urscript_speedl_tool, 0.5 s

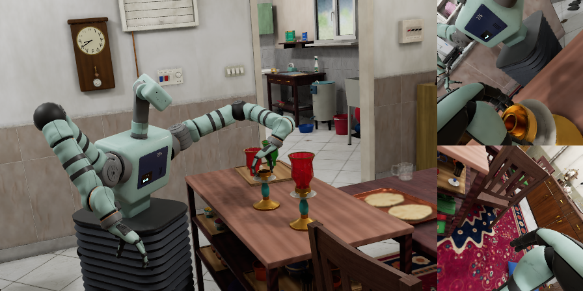R -307 600 1209, -8 100 6, 88 9 -46, 81, tips 13 -10 103, 18 89 104, 3 90 105. L 133 536 1756, -1 100 0, 93 1 37, 57, tips 13 -4 105, 18 -74 105, 4 -74 105. Base. Camera 683, -2 23 97, 100 9 0

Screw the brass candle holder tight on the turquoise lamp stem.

speedl(in_tool([0.000, 0.001, 0.000, 0.00, 0.00, 0.00]), a=5) # right
rq_move(0) # right
set_thumb([0.000, 0.000, 0.000]) # right
set_index([0.000, 0.000, 0.000]) # right
set_middle([0.000, 0.000, 0.000]) # right
speedl(in_tool([0.000, 0.004, 0.007, 0.00, 0.00, 1.64]), a=5) # left
rq_move(150) # left
set_thumb([0.007, -0.081, -0.026]) # left
set_index([-0.002, 0.049, -0.010]) # left
set_middle([0.000, 0.020, -0.006]) # left
set_base([0.000, 0.000, 0.000])
